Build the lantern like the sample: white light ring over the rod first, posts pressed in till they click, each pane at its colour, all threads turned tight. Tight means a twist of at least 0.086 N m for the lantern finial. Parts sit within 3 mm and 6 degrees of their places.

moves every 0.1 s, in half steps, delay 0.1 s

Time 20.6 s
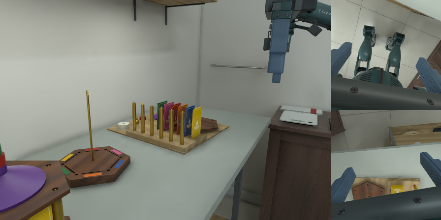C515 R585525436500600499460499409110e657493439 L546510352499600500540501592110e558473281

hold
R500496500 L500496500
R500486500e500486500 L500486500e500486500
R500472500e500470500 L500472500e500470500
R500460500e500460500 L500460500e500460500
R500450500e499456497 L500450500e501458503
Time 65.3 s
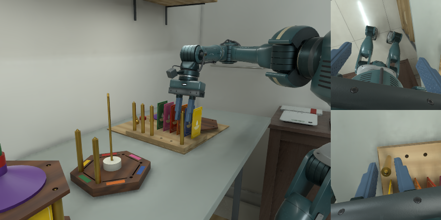C515 R514561443487597479415500552029e567508514 L560476348500600499451501587110e624441314

hold
R500500500
hold
hold
hold
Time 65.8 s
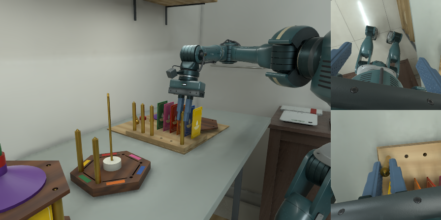C515 R514561443487597479415500552013e567508514 L560477348500600499451501587110e624441314

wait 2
R500482500
R498462499500502500500
R496448494500504500500
R490446484500506500500
R472464458500512500500
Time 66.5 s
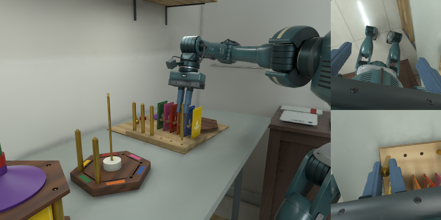C515 R513553442487597479416500554013e566508513 L560476348500600499451501587110e624441314

R455486427500518500500
R446496414501522498500
R445496412500524500500
R445496412499524502500
R447496412499524502500e424492422 Le498500499
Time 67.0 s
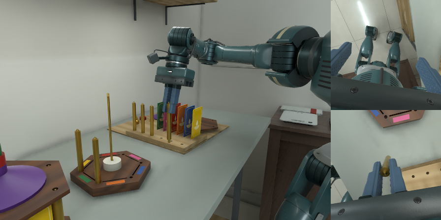C515 R500549421484597482427501569013e544508500 L560477348500600499451501587110e624441314

R444496413500524500500
R444496413499522502500
R445498412499522502500
R446498414499522502500
R453510427500520500500
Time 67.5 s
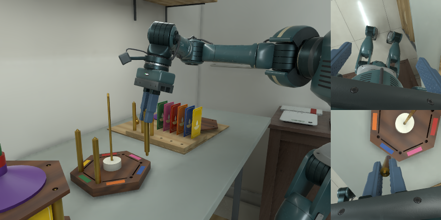C515 R486548397480597486444501583013e525507476 L560477348500600499451501587110e624441314

R461524442499516502500
R478534467499510502500
R492536489
R499524502
hold
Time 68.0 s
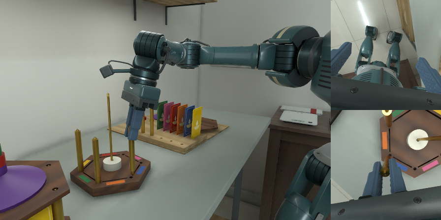C515 R479556386479597488453500588013e520509462 L560477348500600499451501587110e624441314

hold
hold
R497500501
R495500502
R495504502
R497508501
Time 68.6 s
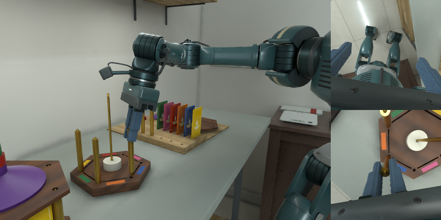C515 R478556387479597488453500588013e520509462 L560477348500600499451501587110e624441314

R500512500
R500514500
R500516500
R502518501
R502518501
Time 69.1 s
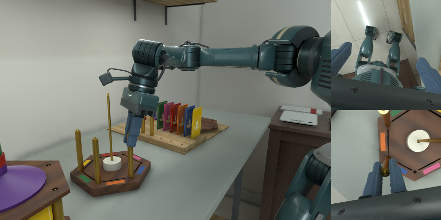C515 R478560387478597488453500588013e520511462 L560477348500600499451501587110e624441314

R500518500e501500503
R500526500
R500532500
R502532501
R502532501500498496500
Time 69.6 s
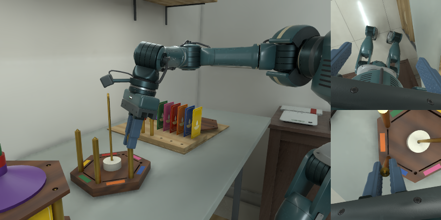C515 R478560387477596488453500588013e520510463 L561476348500600499451501587110e624440314

R502522501
R502512501
R502504501
R502498501
R503496499
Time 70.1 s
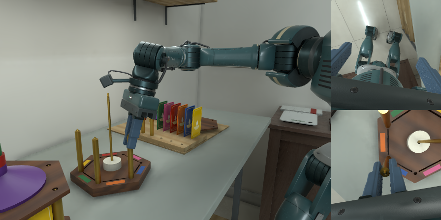C515 R478560387478597488453500588013e520511463 L560477348500600499451501587110e624441314

hold
hold
R503498499
R503502499501500498516
hold
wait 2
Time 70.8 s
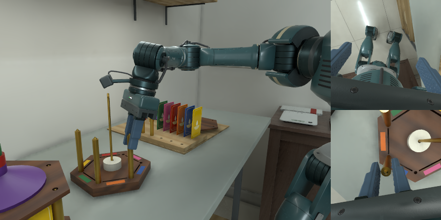C515 R478561387478597488452500588025e520510462 L560476348500600499451501587110e624440314

R499498502
R499480502
R499456502
R500434504500502500500
R500424513500506500500
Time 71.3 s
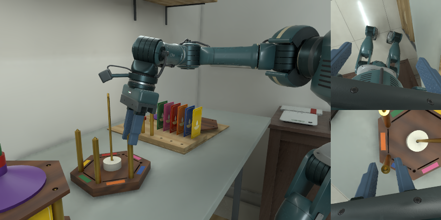C515 R478556387479597488453500588029e520509462 L560477348500600499451501587110e624441314

R504444548500516500500
R509476584500524500500
R511492603500528500500
R513496604500530500500
R512496601500530500500
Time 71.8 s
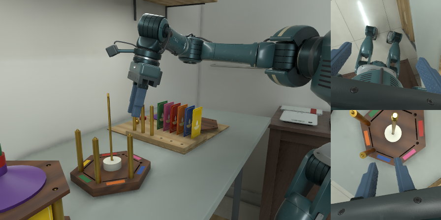C515 R480544403477597492468500595029e524505474 L560477348500600499451501587110e624441314

R512496601501528498500
R511494603501528498500
R511494603502530501500
R513496602502530501500
R512496601500528500500
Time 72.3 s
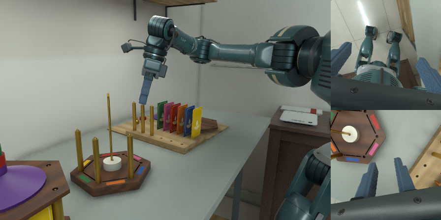C515 R483542431475597499495500600029e537506493 L560477348500600499451501587110e624441314

R511494603501528498500
R512498601501528498500
R511516589502526501500
R508536572502522501500
R505544545500514500500
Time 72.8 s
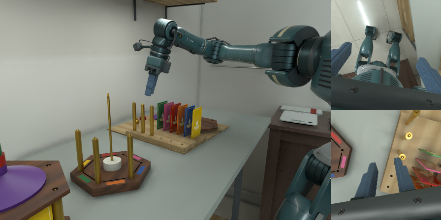C515 R486542458475597506521500598029e552507506 L560476348500600499451501587110e624441314

R501540516500506500500
R501524503
hold
hold
hold
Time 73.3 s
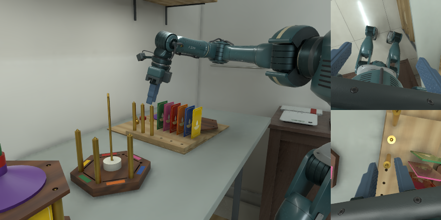C515 R487550464476597508528499596029e557508509 L560477348500600499451501587110e624441314

R501512498
R501526498499502497500
R500534500
R500536500
R503534499
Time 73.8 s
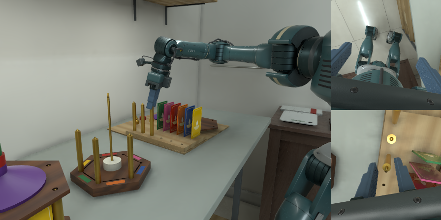C515 R487555464477597508529499596029e557508509 L560477348500600499451501587110e624441314

R503526499
R502516501
hold
hold
R500498500500500500471
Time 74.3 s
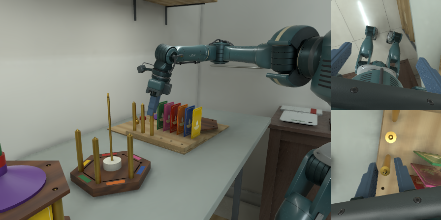C515 R487561464477597508529499596029e557508509 L560477348500600499451501587110e624441314

hold
hold
hold
hold
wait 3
R498482499
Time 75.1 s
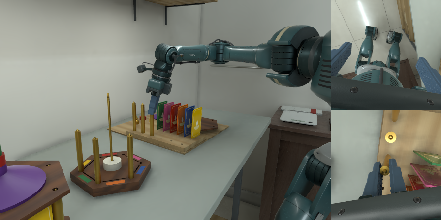C515 R487561464477597508529499596013e557508509 L560477348500600499451501587110e624441314

R498462499
R495448496500496500500
R490446489500490500500
R469464463500480500500
R449484436500472500500
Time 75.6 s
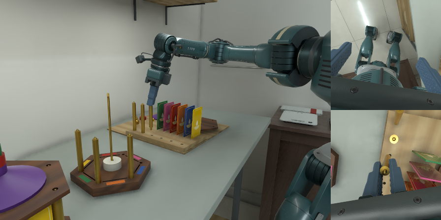C515 R486551463477597507525499597013e555508508 L560476348500600499451501587110e624441314

R440494422500466500500e431496449 Le500502500
R438496421502464501500
R438492421501466503500
R440496421499466502500
R439496420499464502500
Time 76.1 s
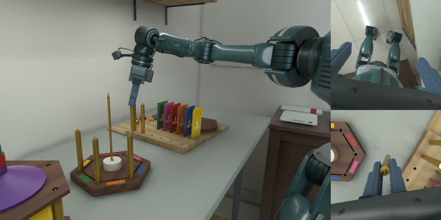C515 R471548443476597500495499600013e538507494 L560476348500600499451501587110e624441314

R440496422500464500500
R440494422500466500500
R440496422499466502500
R449508431499470502500
R459524447501478503500
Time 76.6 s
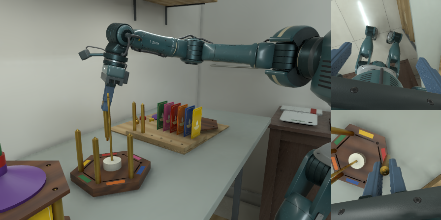C515 R454548421479597491462500593013e524506473 L560477348500600499451501587110e624441314

R475534473501488503500
R493536492
R500522500
hold
hold
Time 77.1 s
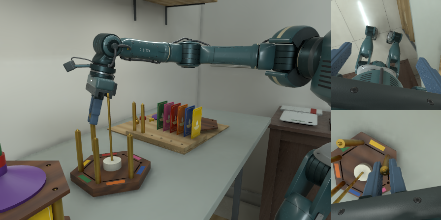C515 R449555414479597489452499588013e520509465 L560477348500600499451501587110e624441314

hold
R502500501498500499500
R504502502
R504508502498500499500
R502512501
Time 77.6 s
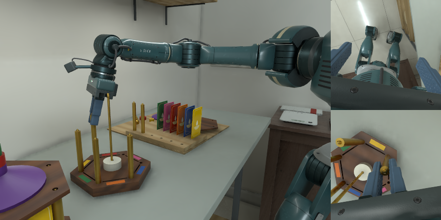C515 R449555414479597488452500588013e521509466 L560477348500600499451501587110e624441314

R500514500
R500514500
R500516500
R502518501
R502520501
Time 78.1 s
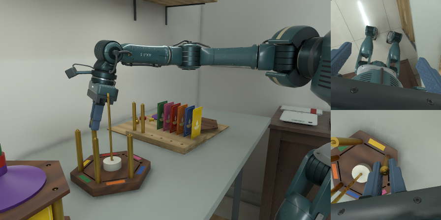C515 R449559414480597488453501588013e521510466 L560477348500600499451501587110e624441314

R500520500
R500526500
R500532500
R500534500
R500532500
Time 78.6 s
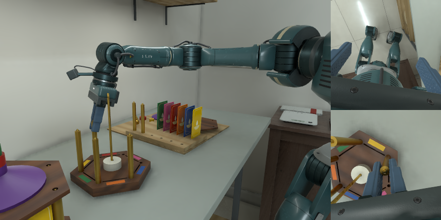C515 R450561414478597488453500588013e521511467 L561476348500600499451501587110e624441314

R502522501
R502512501
R502504501
R502496501e497488496
hold
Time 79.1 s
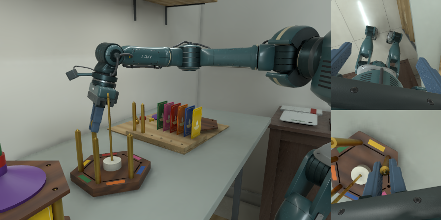C515 R449561414478597488453501588013e521511467 L560477348500600499451501587110e624441314

hold
hold
R502498501
R502500501501500498516
hold
hold
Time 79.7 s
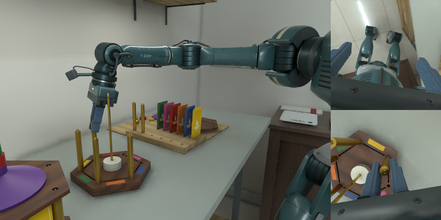C515 R449561414479597488453501588021e521510466 L560476348500600499451501587110e624441314

R500502500
R500498500
R500482500
R500460500
R499436502500502500500
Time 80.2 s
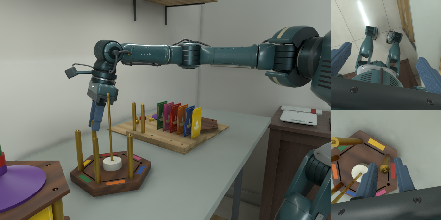C515 R449558414480597488453501588029e521509466 L560477348500600499451501587110e624441314

R503424508500506500500
R519448538500518500500
R535480570500528500500
R543498587500532500500
R544500588500534500500
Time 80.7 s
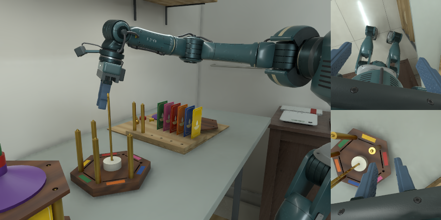C515 R455545425478597492467500594029e524505473 L560477348500600499451501587110e624441314

R544502585500534500500
R544502585500534500500
R544502585500532500500
R545502586501532498500
R544502585501534498500
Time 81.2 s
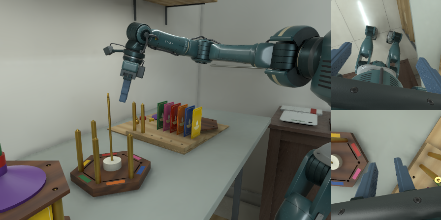C515 R465545446475597499495500600029e537506493 L560477348500600499451501587110e624441314

R544502585500534500500
R542506580500530500500
R537512571500526500500
R522522546500518500500
R509528522501510498500
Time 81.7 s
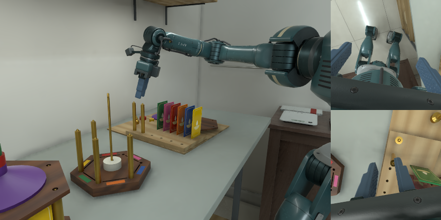C515 R477547470475597507526500596029e552508506 L560476348500600499451501587110e624441314

R504520506
hold
R500500500
hold
R498502499
R501514498
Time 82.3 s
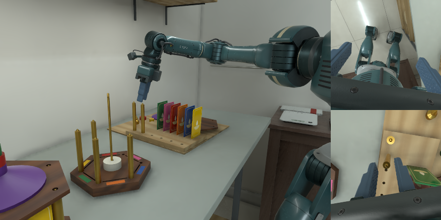C515 R478550471476597508529499596029e554508507 L560477348500600499451501587110e624441314

R503528499
R503536499
R501538498
R501534498
R502528501
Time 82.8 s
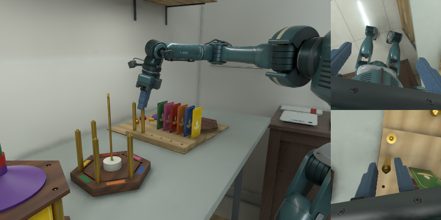C515 R478558471476597508529499596029e555508508 L560477348500600499451501587110e624441314

hold
R500504500
hold
R500500500500498500471
hold
hold
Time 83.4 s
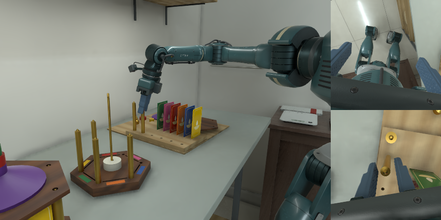C515 R478561471476597508528499596028e555508508 L560477348500600499451501587110e624441314

hold
hold
hold
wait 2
R500480500
R499460497
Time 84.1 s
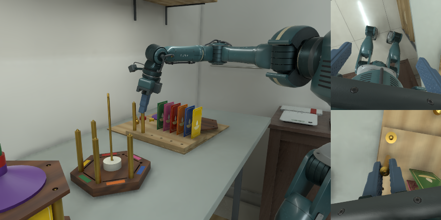C515 R478561471476597508528499596013e555508508 L560477348500600499451501587110e624441314

R499448488500498500500
R500448476500492500500
R504468440500484500500
R507492406500478500500
R508504391500476500500
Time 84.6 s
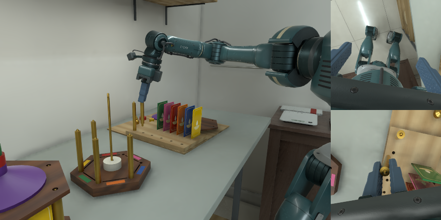C515 R479550464476597506522499598013e552508506 L560476348500600499451501587110e624441314

R508506391500476500500e452494461 Le500500500
R508504391500474500500
R508500391498474499500
R510504392498476499500
R507504393500476500500
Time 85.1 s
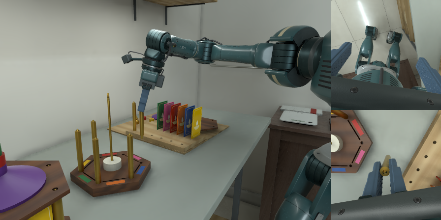C515 R481551434475597501498499600013e538507495 L560476348500600499451501587110e624441314

R506504394500476500500
R506506403498478499500
R506514432497484501500e475500459
R503520461499490502500e488498479
R501514483
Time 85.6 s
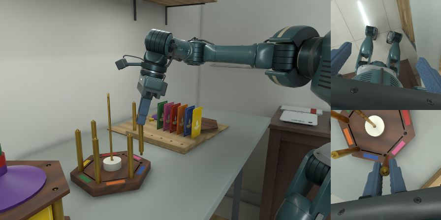C515 R483553408476597495478500598013e527507479 L560477348500600499451501587110e624441314

hold
R500500500
hold
hold
R498500504
R497502507499500497500
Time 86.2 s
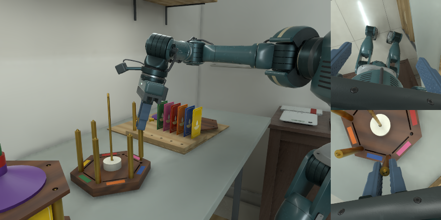C515 R483555406476597494476500597013e526507478 L560477348500600499451501587110e624441314

R499508506
R501512503
R500514500
R500514500
R500516500
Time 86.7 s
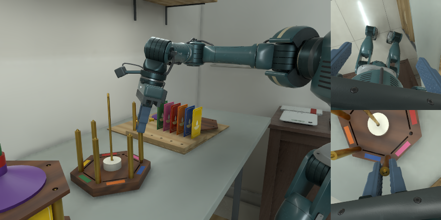C515 R482558407477597494476500597013e527508479 L560477348500600499451501587110e624441314

R502518501
R502520501
R500520500
R500528500
R500534500
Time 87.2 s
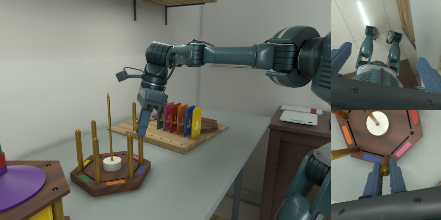C515 R482560407475597494477500597013e527509479 L561476348500600499451501587110e624441314

hold
hold
R502524501
R502514501
R502504501
R502498501
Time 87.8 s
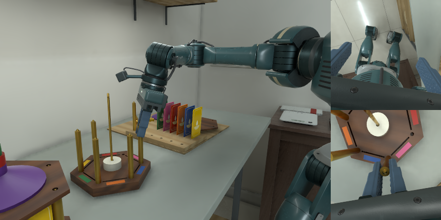C515 R482560407475597494477500597013e527509479 L560477348500600499451501587110e624441314

R502496501
hold
hold
R502500501
R502502501501500498516
hold
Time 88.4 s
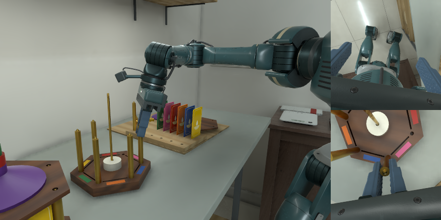C515 R482561407476597494476500597013e527509479 L560476348500600499451501587110e624441314

R500502500
R500502500498500499500
R500498500
R500480500
R498458499
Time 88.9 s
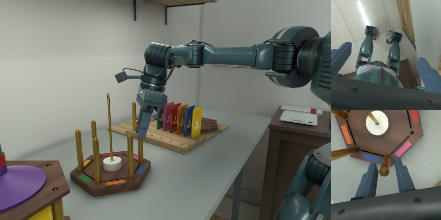C515 R482561407477597494476500597029e527509479 L560476348500600499451501587110e624441314

R498432499500504500500
R499414502502508501500
R498408514502512501500
R493420532500516500500
R489458561500518500500
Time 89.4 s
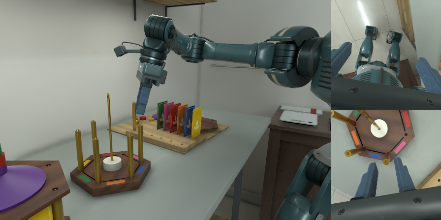C515 R482544407476597495480500598029e526504478 L560477348500600499451501587110e624441314

R484498585500520500500e531498550
R480518597500520500500
R482522598500518500500
R482524598502516501500
R482524598502516501500
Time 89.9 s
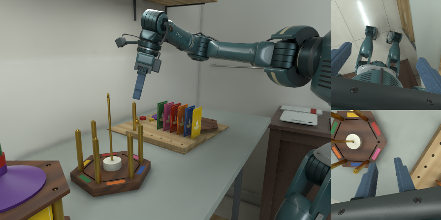C515 R478539430476597500499500600029e534504490 L560476348500600499451501587110e624441314

R483524596500518500500
R481524595500518500500
R480524597500518500500
R482524598500518500500
R484522594502518501500
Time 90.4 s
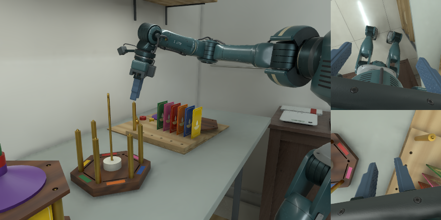C515 R474545454476597504514500599029e545507501 L560477348500600499451501587110e624441314

R484520585502516501500
R487514565500512500500
R492510545500508500500
R496506522
hold
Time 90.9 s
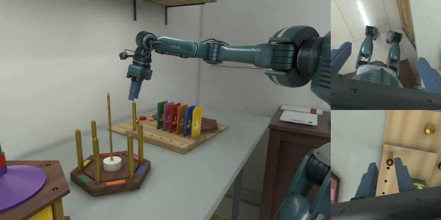C515 R470550477477597507528500596029e550508505 L560477348500600499451501587110e624441314

hold
hold
hold
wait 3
R501512498
R502526496
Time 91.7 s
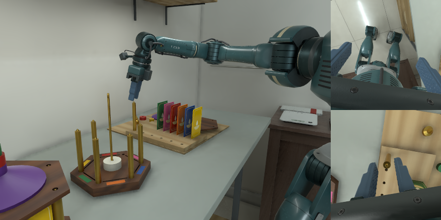C515 R469551478477597508529499596029e550508505 L560477348500600499451501587110e624441314

R503536499
R502538501
R502534501
R502526501
R500514500
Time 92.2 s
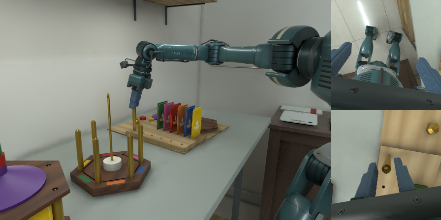C515 R470559478477597508528499596029e551509505 L560477348500600499451501587110e624441314

hold
hold
R500500500500500500471
hold
hold
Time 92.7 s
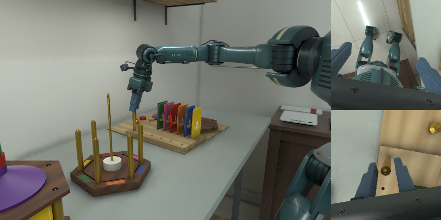C515 R470561478477597508529499596026e551509506 L560477348500600499451501587110e624441314

hold
hold
hold
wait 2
R498480499
R498460499
